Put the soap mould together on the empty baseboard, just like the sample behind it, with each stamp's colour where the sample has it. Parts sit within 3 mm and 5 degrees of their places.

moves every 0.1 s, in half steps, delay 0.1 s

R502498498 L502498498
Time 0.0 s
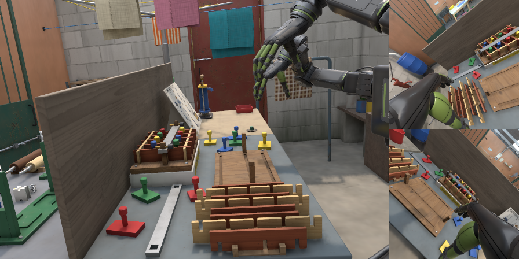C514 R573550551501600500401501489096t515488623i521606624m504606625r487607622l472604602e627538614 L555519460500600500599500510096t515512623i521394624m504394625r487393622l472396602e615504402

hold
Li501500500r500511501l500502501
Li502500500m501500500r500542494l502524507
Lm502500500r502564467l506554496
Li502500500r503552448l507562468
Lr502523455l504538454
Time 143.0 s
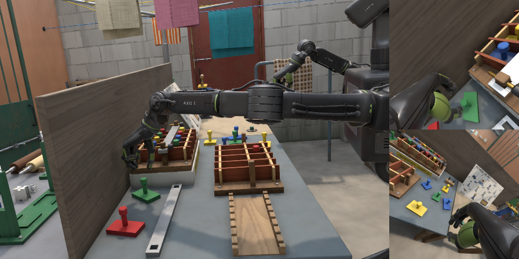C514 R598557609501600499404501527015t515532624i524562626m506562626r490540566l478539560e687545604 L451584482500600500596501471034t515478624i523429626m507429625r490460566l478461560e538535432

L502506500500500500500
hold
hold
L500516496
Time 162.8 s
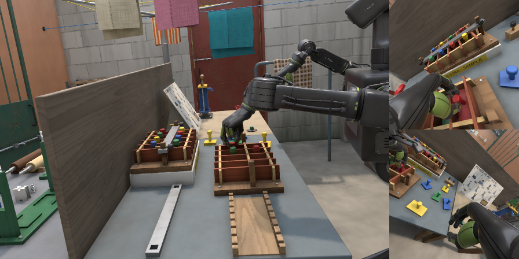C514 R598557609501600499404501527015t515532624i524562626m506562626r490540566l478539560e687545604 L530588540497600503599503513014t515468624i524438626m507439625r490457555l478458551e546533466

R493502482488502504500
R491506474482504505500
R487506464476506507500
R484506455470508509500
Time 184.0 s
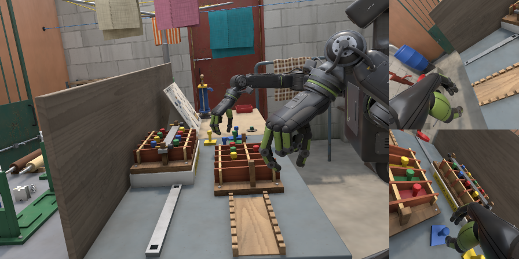C514 R525588579501600499410500456034t515522625i524571625m506571626r490540566l479539560e618544611 L539556393500600501600500509033t515477625i523429626m507429625r490460566l478461559e607553352

R502534500
R502530502
R502516502
R500504500
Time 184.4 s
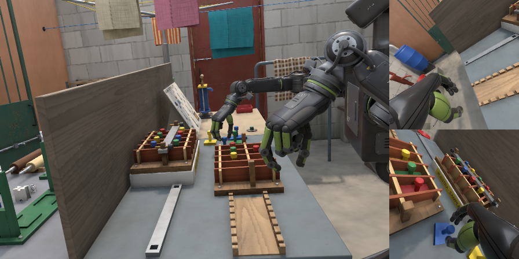C514 R525594579501600499410501456034t515522625i524571625m506571626r490540566l479539560e618546611 L539556394500600501600500509033t515477625i523429626m507429625r490460566l478461559e607553352

hold
hold
Rt500506500i500495500m500494500
hold
Rt500506500i500495500m500494500
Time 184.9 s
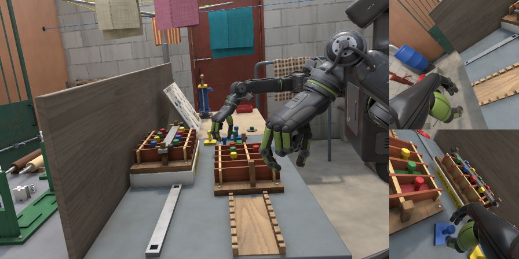C514 R525594579501600499410501456029t515525625i524569625m506569626r490540566l479539560e618546611 L539556393500600501600500509033t515477625i523429626m507429625r490460566l478461559e607553352

Rt500505500i500495500m500494500
Rt500505500i500495500m500494500
Rt500505500i500495500m500494500
Rt499500500i500495500m500499500
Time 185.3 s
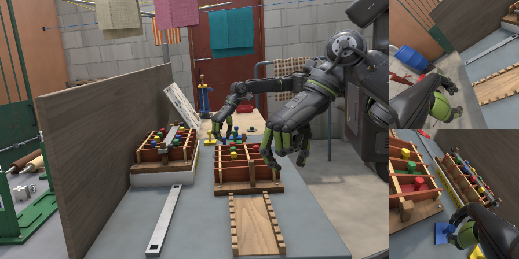C514 R525594579501600499410501456017t515530625i524563626m507561626r490540566l479539560e618546611 L539556393500600501600500509033t515477625i523429626m507429625r490460566l478461559e607553352

R502500502t500504499i500499500m500498499
Rt500509497i499497498m500496497r500500498l500500498
Rt501513496i499497498m499495497r500500497l501500497
Rt501509497m499496498
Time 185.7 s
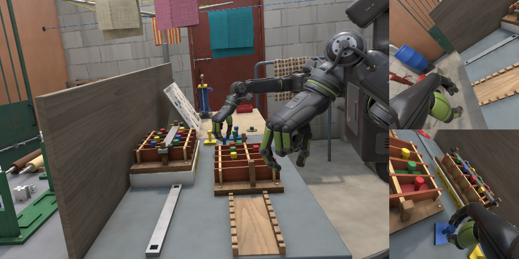C514 R525594579501600499410501456016t515531625i524562625m507561625r490540565l478539559e618546611 L539556393500600501600500509033t515477625i523429626m507429625r490460566l478461559e607553352

Rr500500497l501501497
R500494500m500495499r500500497
R500474500l500500498
R500446500t501509498r500500497l500500498
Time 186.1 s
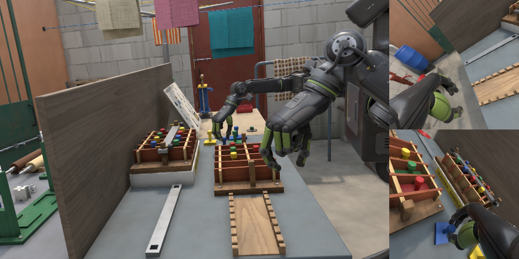C514 R525593579501600499410501456015t515531624i524562625m506561626r490540561l479540555e618546611 L539556394500600501600500509033t515477625i523429626m507429625r490460566l478461559e607553352

R502414496500502500500m500495498l500500498
R504392488500504500500i499495499r500501497l500501498e494456496
R511388466500514498500l500501498e494448494
R520400441500524496500r500501498l500501498e492452492
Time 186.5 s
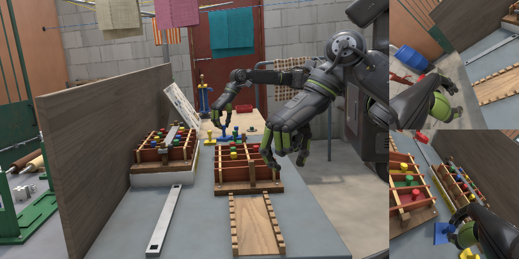C514 R525574577501600499409501458015t515531624i523562625m506561626r490540558l478541553e617537610 L539556394500600501600500509033t515477625i523429626m507429625r490460566l478461559e607553352

R529434411500536496500t500511497r500501498e488460490
R534468391500546496500m500494497l500501499e481460485
R536490381498552496500r500501499e465458475
R536496379498554498500i500495498r499502499
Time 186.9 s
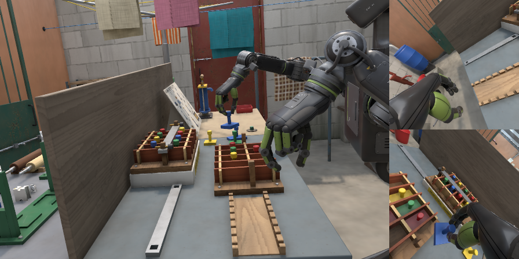C514 R532562557504600499401504486015t515531624i523562625m506560625r490541556l478542551e612528606 L540556393500600501600500509033t515477625i523429626m507429625r490460566l478461559e607553352

R538500379498554496500
R538498381496554496500
R536500381496552496500e417444411
R536504383498552496500e418446395
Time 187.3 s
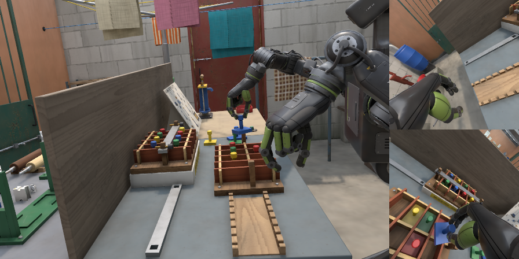C514 R540562530505600496404506526015t515531624i524562625m506560625r490543556l478542551e596517592 L539556393500600501600500509033t515477625i523429626m507429625r490460566l478461559e607553352

R534522395498546496500e426464395
R529540415498538498500
R518546451498526498500
R509544480
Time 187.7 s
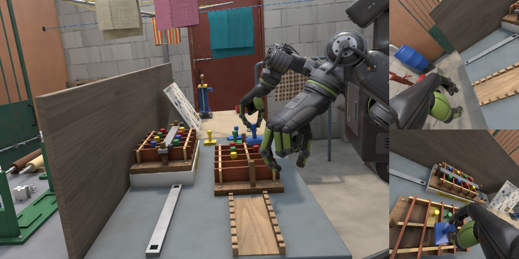C514 R547568509505600495416507554015t515531624i524562625m506560625r489543556l478542551e583513573 L539556393500600501600500509033t515477625i523429626m507429625r490460566l478461559e607553352

R502526496498504500500
R502508500
Rt502512497m500495498
hold
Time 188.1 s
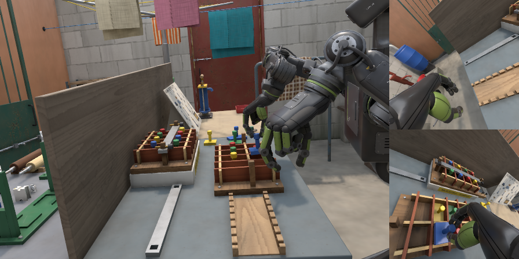C514 R547573508505600494418508557015t515531624i524562625m506560625r489543556l478542551e581515572 L539556394500600501600500509033t515477625i523429626m507429625r490460566l478461559e607553352

hold
R500504502500502500500
R500510502502506500500
R502514500
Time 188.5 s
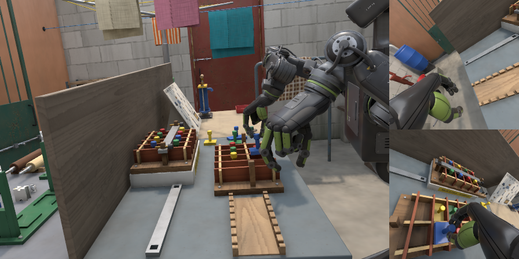C514 R547574508505600494419508558015t516532624i524562625m507561625r489543556l478542551e581515571 L539556393500600501600500509033t515477625i523429626m507429625r490460566l478461559e607553352

R502512502
R498506506
R496502508
R498504504
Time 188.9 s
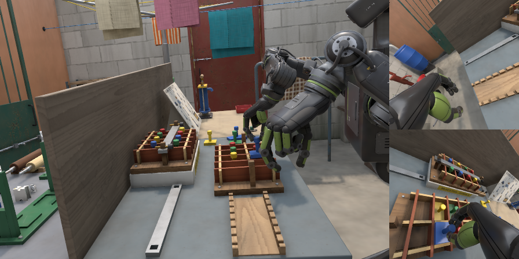C514 R547576508505600494420507559015t516532624i524562625m507561625r489543556l478542551e580517571 L539556393500600501600500509033t515477625i523429626m507429625r490460566l478461559e607553352

R502508500502500502500
R506514494508500506500
R508520492512502508500
R506530494
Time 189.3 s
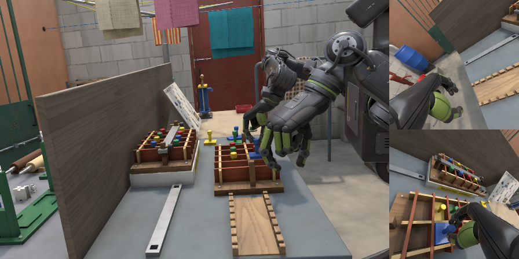C514 R548580507502600499420502560015t516532624i524562625m507561625r489543556l478542551e578517567 L539556393500600501600500509033t515477625i523429626m507429625r490460566l478461559e607553352

R502536498502500502500
R500534502
R502526502e494510492
R502518502e496506494
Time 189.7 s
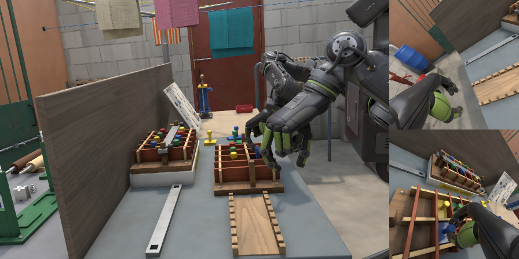C514 R548587507501600500420500560015t516532624i524562625m507561625r489543556l478542551e577520566 L539556393500600501600500509033t515477625i523429626m507429625r490460566l478461559e607553352

R502508502e498502496
R502504502
hold
hold
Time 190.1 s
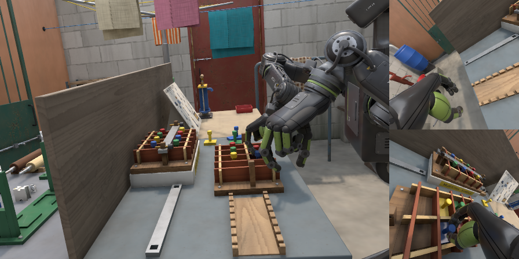C514 R548589507501600500420500560015t516532624i524562625m507561625r489543556l478542551e576521566 L539556393500600501600500509033t515477625i523429626m507429625r490460566l478461559e607553352

hold
Rt500506498i499497499m500497499
Rt499500500i500499500m500499500
Rt500498500i500502500m500502500
Rt500496500i500504500m500504500
Rt500492500i500510500m500511500r500499502l500499501
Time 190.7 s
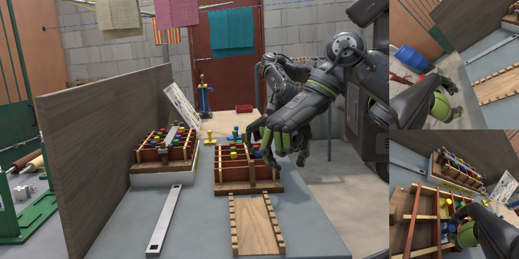C514 R548589507501600500420500560018t515530625i524563625m507562626r489543556l478542551e576521566 L539556393500600501600500509033t515477625i523429626m507429625r490460566l478461559e607553352

Rt500492500i500508500m500510500r501497503l501498505
R500498502t500495500i500505500m500506500r500499505l500499503
Rr500499503l501498505
Rr500501505l501499504
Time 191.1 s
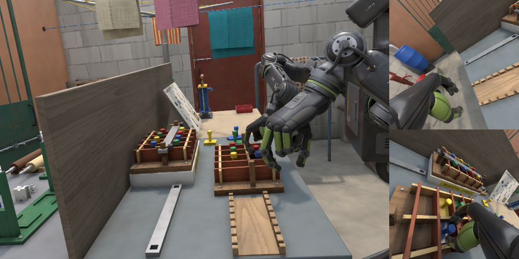C514 R548589507501600500420500560035t515522624i524572625m507572626r490541560l478541555e576521566 L539556393500600501600500509033t515477625i523429626m507429625r490460566l478461559e607553352

Rr500499505
Rr500499505
Rr500500502l500500502
Rr500500501
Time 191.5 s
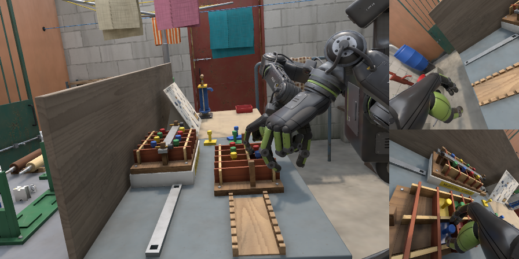C514 R548589507501600500420500560035t515522624i524572625m507572626r490540566l479539559e576521566 L539556393500600501600500509033t515477625i523429626m507429625r490460566l478461559e607553352

hold
R502486502
R502462506
R499448532
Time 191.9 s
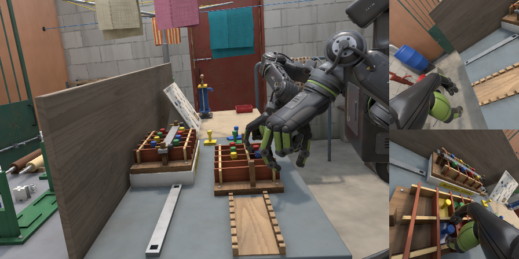C514 R548585507501600500420500560035t515522624i524572625m507572626r490540566l479539560e577519567 L539556393500600501600500509033t515477625i523429626m507429625r490460566l478461559e607553352

R495448572
R492464606
R490482622500498500500e572504601
R489494628500498500500e582512601
